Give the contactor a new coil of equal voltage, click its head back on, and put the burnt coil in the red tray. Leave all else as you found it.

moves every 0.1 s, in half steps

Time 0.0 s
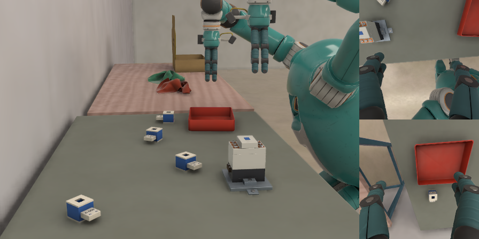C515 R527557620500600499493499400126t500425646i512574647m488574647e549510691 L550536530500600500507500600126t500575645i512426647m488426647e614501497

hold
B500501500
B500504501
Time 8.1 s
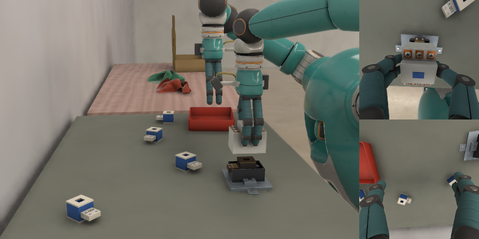C515 R522557535500600499502499400126t500425646i512574647m488574647e537510608 L537569479500600500493500600047t500532645i512468646m488468646e590501426

hold
hold
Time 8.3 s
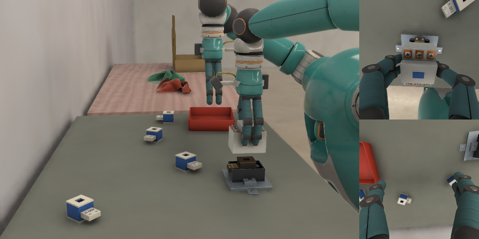C515 R521557535500600499502499400126t500425646i512574647m488574647e537510608 L537569479500600500493500600047t500532645i512468646m488468646e590501426

R506506479t500508500i500492500m500492500 L504498478
R513512455t500512500i500488500m500488500 L507494454
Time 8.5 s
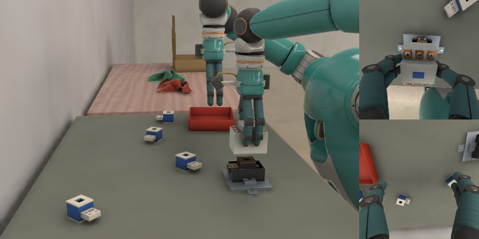C515 R522558532500600499502499400123t500429646i512569647m488569647e537510606 L538569476500600500493500600047t500532645i512468646m488468646e591502424

R521516430500498500500t500511500i500489500m500489500 L507496430
R525518416500498500500t500509499i500490499m500490499e500498424 L508498416
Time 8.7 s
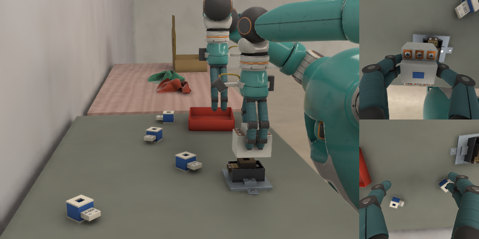C515 R525560524500600499503499400108t500437646i512562647m488562647e536511599 L539569467500600500493500600047t500532645i512468646m488468646e593508418

R525522410500498500500t500507500i500489500m500489500e505498414 L509500408
R527524406500498500500t500506500i500489500m500489500 L510500404498500500500
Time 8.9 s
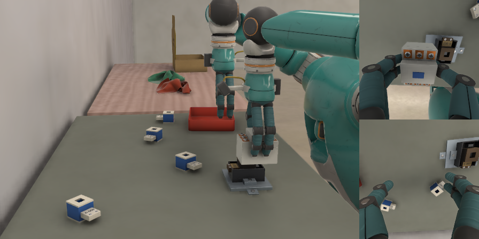C515 R528562514500600500504500400097t500441646i512555647m488555647e536510590 L540569457500600500493500600047t500532645i512468646m488468646e596518411

R527524406500498500500t500506500i500488500m500488500 L508502402
R527522406500498500500t500507500i500489500m500489500 L507502406
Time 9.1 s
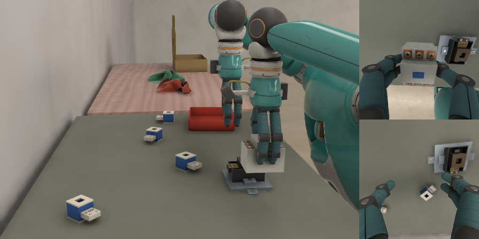C515 R531565503500600500504500400087t500444646i512549647m488549647e537512580 L541569446500600500493500600047t500532645i512468646m488468646e596532404

R525522408500498500500t500507500i500489500m500489500 L508504416e508584477
R525522412t500508500i500489500m500489500 L509508427496500498500e523544486
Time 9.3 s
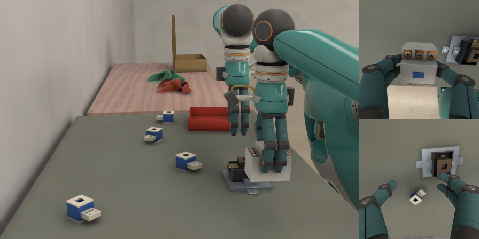C515 R533567493501600500505500400077t500449646i512543647m488543647e540514569 L542570438501600500493500600047t500532645i512468646m488468646e597542401

R524522424500498502500t500508500i500495500m500495500 L508512440e527524491
R521524436t500509500i500495500m500495500 L504516458e523514494
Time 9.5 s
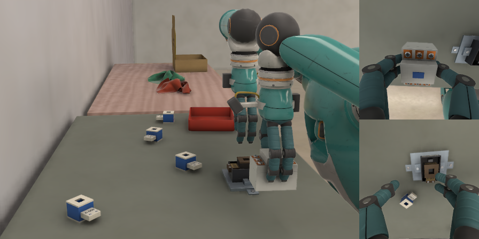C515 R536570485500600501506501400068t500453646i512539647m488539647e543516560 L543571432501600499493501600047t500532645i512468646m488468646e600545400

R513526451498498500500t500509500 L502510480
R509524467498498500500t500499500i500499500m500499500 L500502496
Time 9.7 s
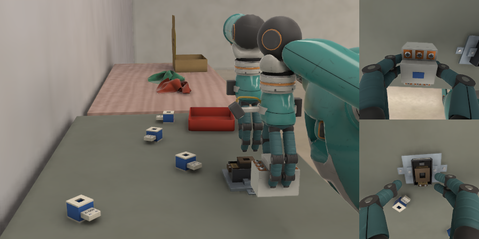C515 R537573480500600500506500400062t500459646i512537647m488537647e546518554 L543572430501600499493501600047t500532645i512468646m488468646e602546400

R504514484t500506499i500492499m500492499
R500504496t500503500i500499500m500499500
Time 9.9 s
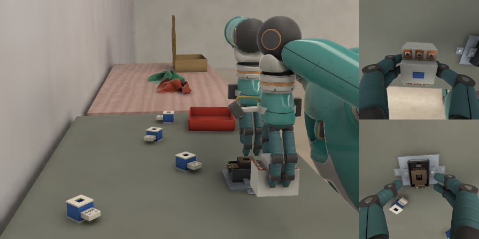C515 R537574479500600500507500400058t500459646i512534647m488534647e547520552 L543572430501600499493501600047t500532645i512468646m488468646e602546400

Rt500508499i500495499m500495499 L500500500
Rt500502500i500503500m500503500
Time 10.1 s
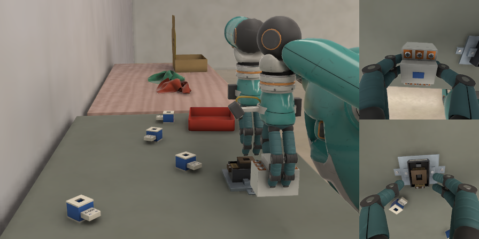C515 R538574479500600500507500400053t500463645i512533646m488533646e546520552 L543572430501600499493501600047t500532645i512468646m488468646e602546400

R500504500t500504500i500498500m500498500
R500520500500498500500i500498500m500498500
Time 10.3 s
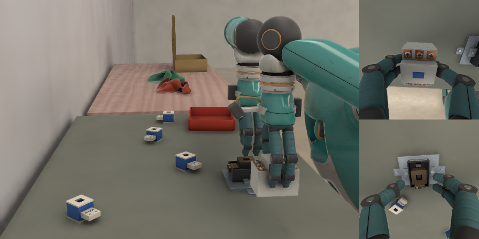C515 R537575479500600500507500400053t500464645i512534646m488534646e546520553 L543572430501600499493501600047t500532645i512468646m488468646e602546400

R498538500t500510498i500492499m500492499
R498542500t500503500i500498500m500498500e494514501
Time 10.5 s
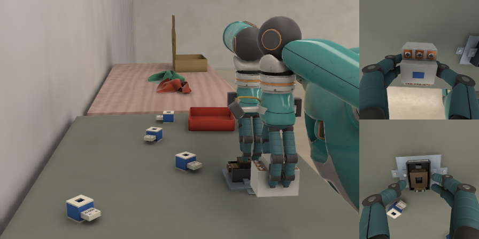C515 R537580479500600500508500400044t500469645i512530646m488530646e545522553 L543572430501600499493501600047t500532645i512468646m488468646e602546400

R498536500t500510498i500493499m500493499
R500518502t500497501i500503501m500503501
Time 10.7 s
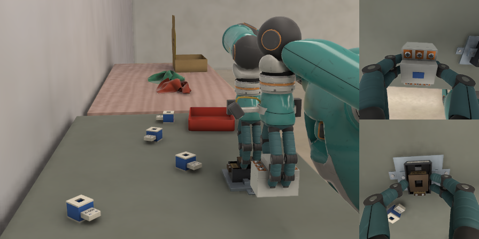C515 R537583479500600500508500400042t500470645i512529646m488529646e545523553 L543572430501600499493501600047t500532645i512468646m488468646e601547400

R500506502t500497501
Ri500504501m500504501
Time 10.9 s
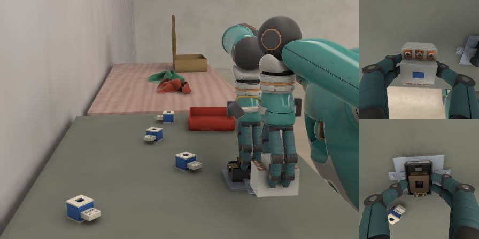C515 R537583479500600500508500400045t500468645i512531647m488531647e545523553 L543572430501600499493501600047t500532645i512468646m488468646e601547400

hold
Rt500504500i500495500m500495500
Rt500505500
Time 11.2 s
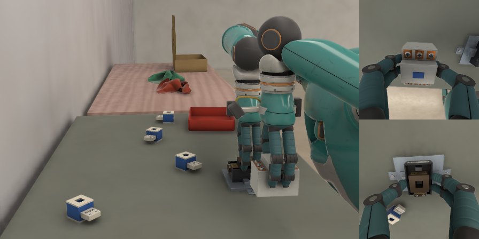C515 R537583479500600500508500400044t500469646i512530647m488530647e545523553 L543572430501600499493501600047t500532645i512468646m488468646e601547400

Rt500505500i500495500m500495500
Rt500505500i500494500m500494500
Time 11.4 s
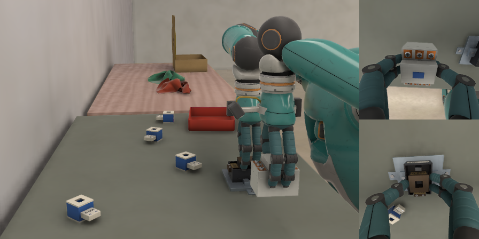C515 R537583479500600500508500400038t500472646i512528647m488528647e545523553 L543572430501600499493501600047t500532645i512468646m488468646e601547400

Rt500505500
Rt500505500i500494500m500494500
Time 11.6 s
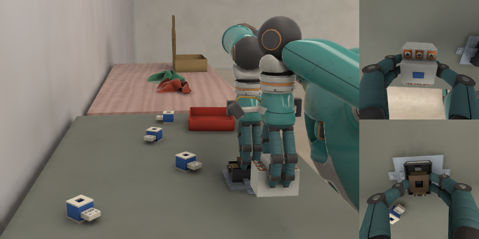C515 R537583479500600500508500400035t500474646i512526647m488526647e545523553 L543572430501600499493501600047t500532645i512468646m488468646e601547400

Rt500504499i500496499m500496499
Rt500511496i500490497m500490497
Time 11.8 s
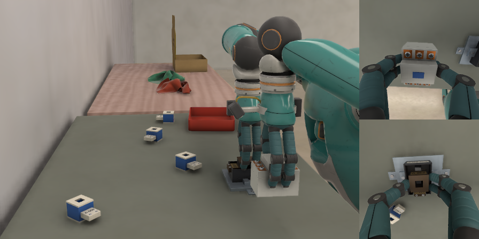C515 R537583479500600500508500400035t500475646i512526647m488526647e545523553 L543572430501600499493501600047t500532645i512468646m488468646e601547400

Rt500519493i500484495m500484495
Rt500522491i500482494m500482494
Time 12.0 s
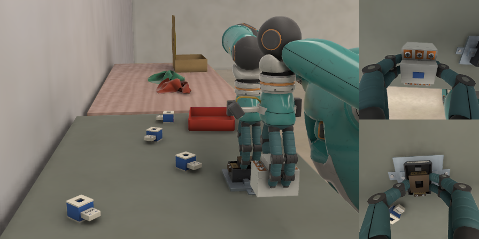C515 R537583479500600500508500400034t500476645i512526647m488526647e544523553 L543572430501600499493501600047t500532645i512468646m488468646e601547400

Rt500521492
R500496502
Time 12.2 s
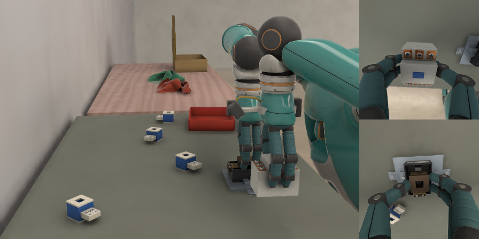C515 R537583479500600499508499400032t500477645i512526647m488526647e544523553 L543572430501600499493501600047t500532645i512468646m488468646e601547400

R500490500
R500480500i500481494m500481494
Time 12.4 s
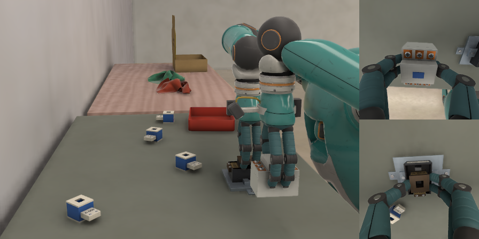C515 R537582479500600500508500400030t500478645i512524646m488524647e545523553 L543572430501600499493501600047t500532645i512468646m488468646e601547400

R502470502
R502470500
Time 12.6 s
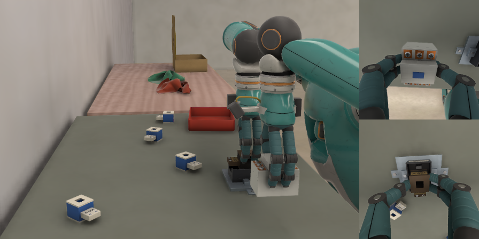C515 R537579479500600500508500400030t500478645i512524646m488524646e545522553 L543572430501600499493501600047t500532645i512468646m488468646e601547400

R500470500
R500470500i500485495m500485495
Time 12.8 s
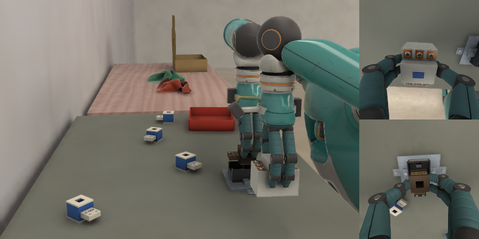C515 R537575479500600500508500400030t500477645i512524646m488524646e546521553 L543572430501600499493501600047t500532645i512468646m488468646e601547400

R500472500
R500482500
